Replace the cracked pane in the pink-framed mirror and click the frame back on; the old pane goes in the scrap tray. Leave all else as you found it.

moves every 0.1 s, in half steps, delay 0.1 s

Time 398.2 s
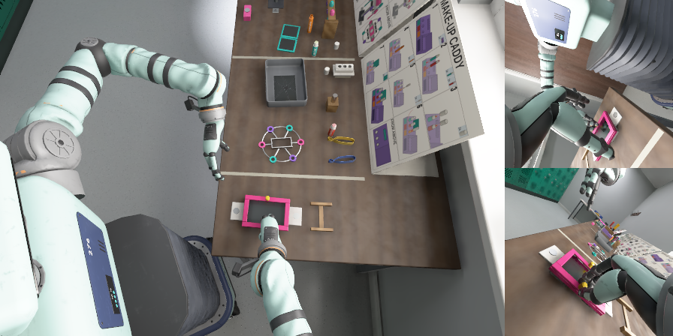C568 R502705286495597522510478597001t512533604i522549607m505543604e519640187 L474681324530591472516525596081t512508604i517413605m503413605e398644378

R499500499t500498500i500502500m500503500
R499500499t500497500i499502499m500504500
Rt500494500i499506499m500508501
Rt500488500i498514498m501516502
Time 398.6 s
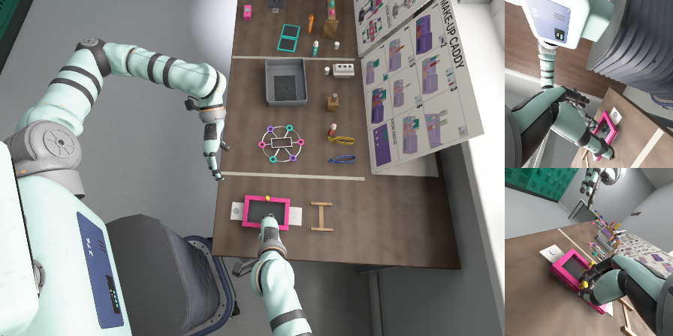C568 R502706286495597522510478597005t512530604i522552607m505544603e519641187 L474681324530591472516525596081t512508604i517413605m503413605e398644378

Rt500484501i498517497m501524502
Rt500481500i498515498m501529499
Rt500481500i499513500m500520500
Rt501485500i500511501
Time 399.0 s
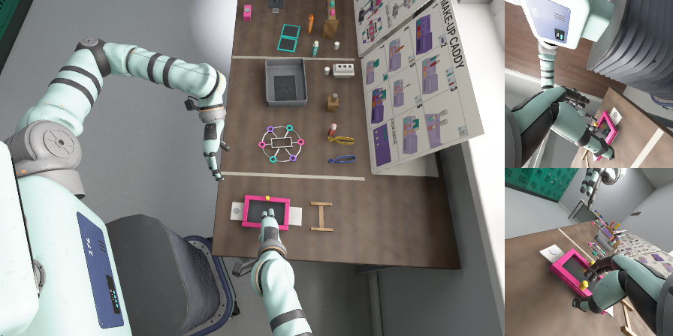C568 R502706286495597522510479597046t512512605i520569604m506572604e519641188 L474681324530591472516525596081t512508604i517413605m503413605e398644378

Ri500507501
Ri500503500
Rt500499500
R499496499
R499494499
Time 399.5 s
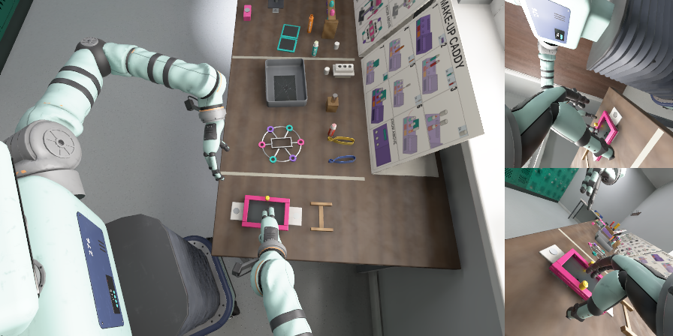C568 R502706286495597522510478597065t513500605i520578605m506578605e519641188 L474681324530591472516525596081t512508604i517413605m503413605e398644378

R499488499
R499482499
R499478501499500499500
R497476506496502496500
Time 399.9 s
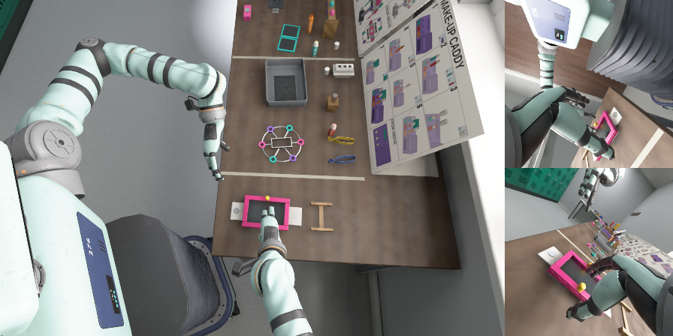C568 R502704286495597522510478597065t513500605i520578605m506578605e520639188 L474681324530591472516525596081t512508604i517413605m503413605e398644378

R498478513490504490500
R499484520486506485500
R498490524485506484500
R498492527484508483500
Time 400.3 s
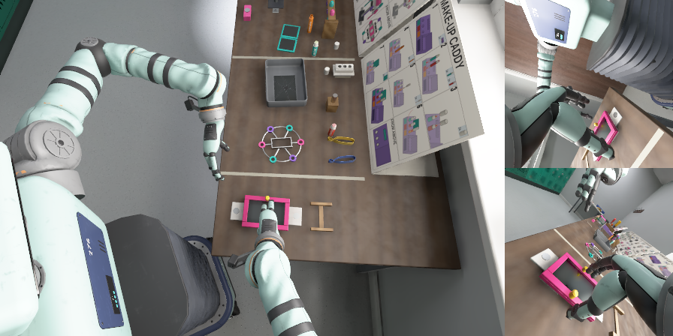C568 R502700289502599516512484598065t513500605i520578605m505578605e521635194 L474681324530591472516525596081t512508604i517413605m503413605e398644378

R498494527484508483500
R498498524485506484500
R499498520486506485500
R497500514490504490500
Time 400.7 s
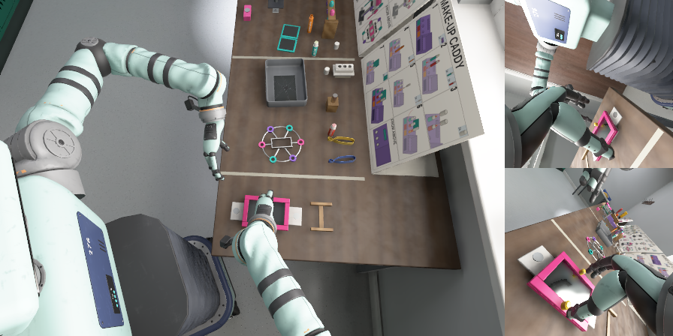C568 R503700295515599503516495599065t513500605i520578605m505578605e521631207 L474681324530591472516525596081t512508604i517413605m503413605e398644378

R498498507495502494500
hold
hold
hold
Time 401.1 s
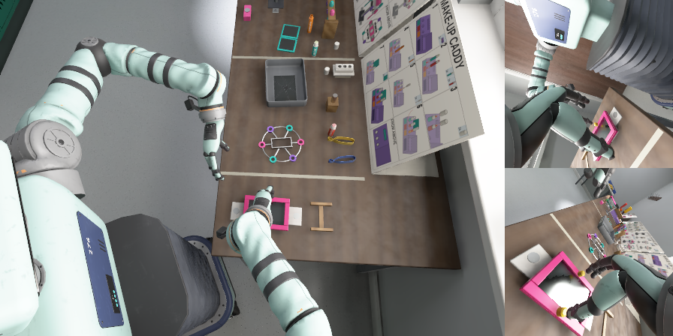C568 R503700297520598497518499598065t513500605i520578605m505578605e520629213 L474681324530591472516525596081t512508604i517413605m503413605e398644378

R499504499
R499510499501502499500
R497512497
R497514497
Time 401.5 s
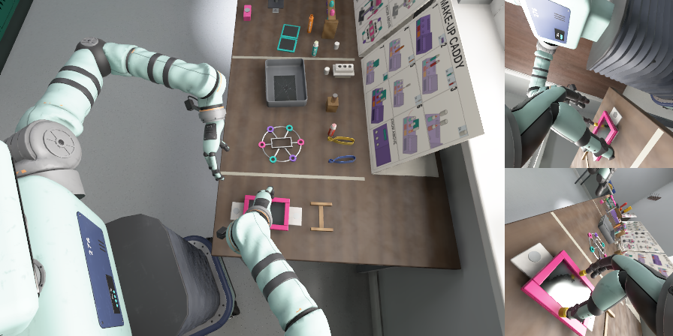C568 R503702297521598498518498598065t513500605i520578605m505578605e520630213 L474681324530591472516525596081t512508604i517413605m503413605e398644378

R500514497
R500518497i500499500e497496511
R499524499t501502500e496470528
R502526496499500501500e493454539
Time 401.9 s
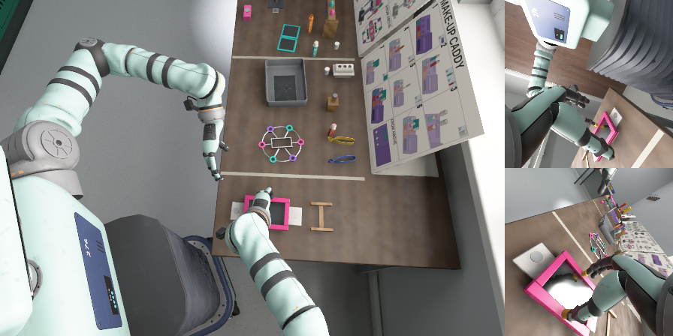C568 R502703297521598498518498598067t510498604i519579605m505578605e520630215 L474681324530591472516524596081t512508604i517413605m503413605e398644378

R504524493t504504501i502499501e495472527
R506524495t505505501i503498501
Rt506505501
Rt507506501
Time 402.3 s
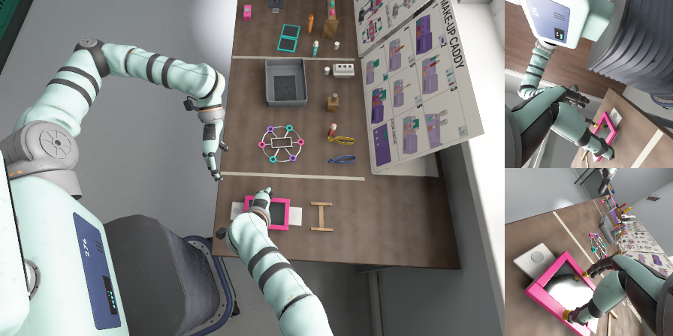C568 R502703298521598499518497598068t509498604i518579605m505578605e519621220 L474681324530591472516525596081t512508604i517413605m503413605e398645378

R503522494t507503501i504500501m500503500
R503508494t507497501i504507500m500508500
R503490494t508492500i505510499m500511500
R507470493503496500500t507490499i504511498
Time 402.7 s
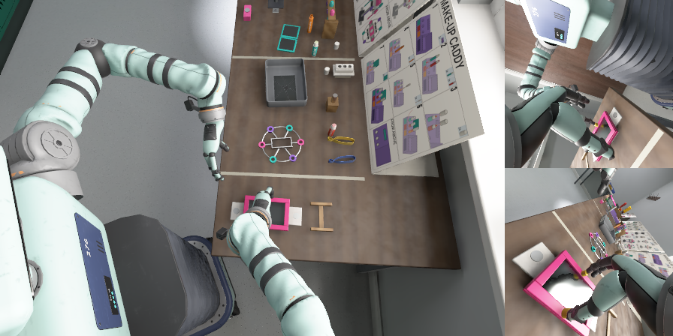C568 R502703297521598498518498598071t513499605i520581606m506583605e519620220 L474682324530591472516525596081t512508604i517413605m503413605e398645378

R510448488508492500500t504491497i501507498
R519440479516486502500t498497499i498502500
R528444474521478502500t495499499i497499500
R535450473524476502500t495500500e510506405
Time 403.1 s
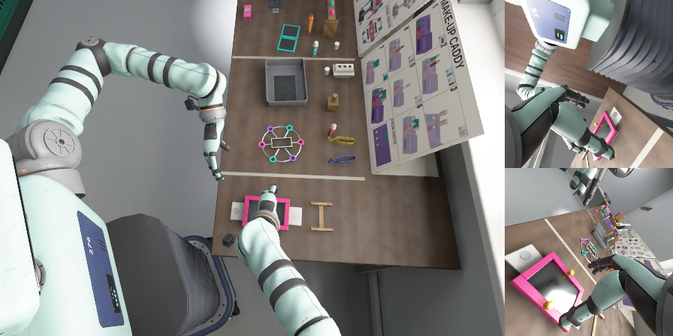C568 R506692295520598508510490599081t517489603i522591604m506589605e521615211 L474681324530591472516525596081t512508604i517413605m503413605e398644378

R538456473524476502500e504522405
R539462474524476502500e500518418
R535466476523478503500e496508435
R526472481518484502500
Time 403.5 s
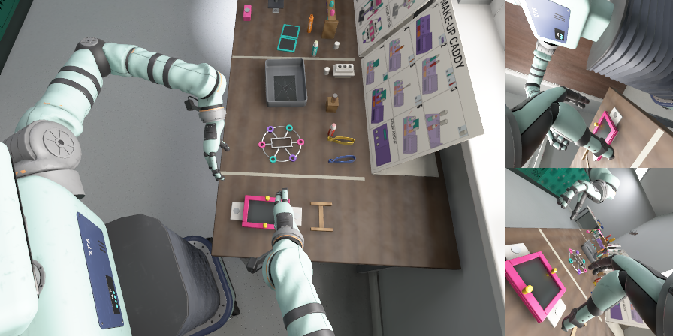C568 R514683290515595528492473596081t513489603i520589604m505589605e522616191 L474682324530591472516525596081t512508604i517413605m503413605e398644378

R517480486514488500500
R509490492
hold
hold
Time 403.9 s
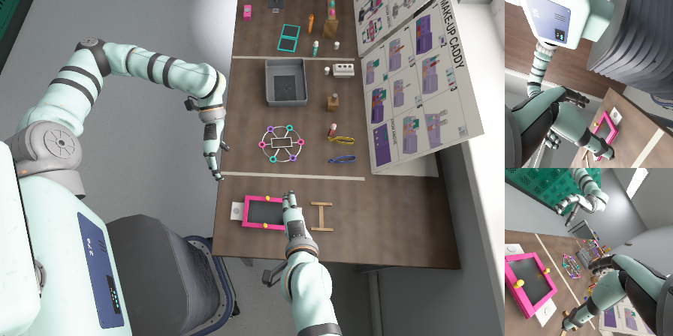C568 R518680288512592537485465592081t513489603i520589604m505589605e521616184 L474681324530591472516525596081t512508604i517413605m503413605e398644378

hold
hold
hold
hold
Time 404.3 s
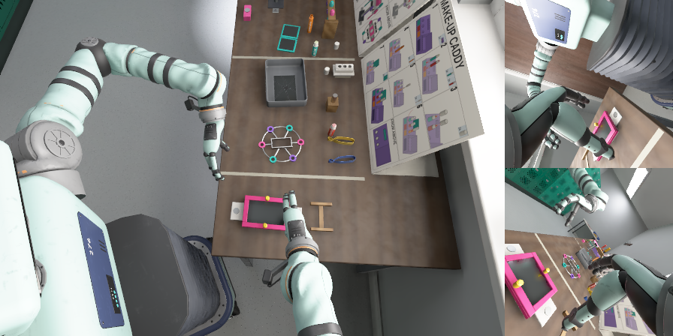C568 R518680288512592537485465592081t513489603i520589604m505589605e521616184 L474681324530591472516525596081t512508604i517413605m503413605e398644378

hold
hold
hold
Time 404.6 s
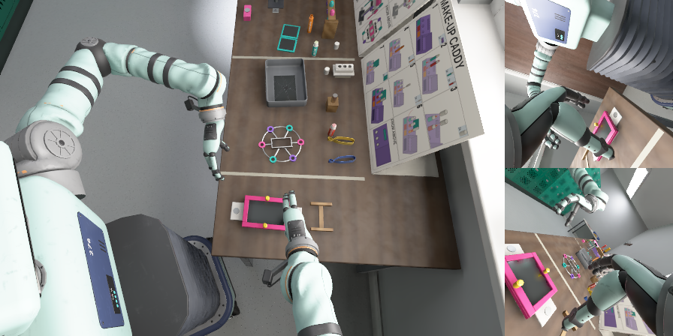C568 R518680288512592537485465592081t513489603i520589604m505589605e521616184 L474681324530591472516525596081t512508604i517413605m503413605e398644378

hold
hold
hold
hold
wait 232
done
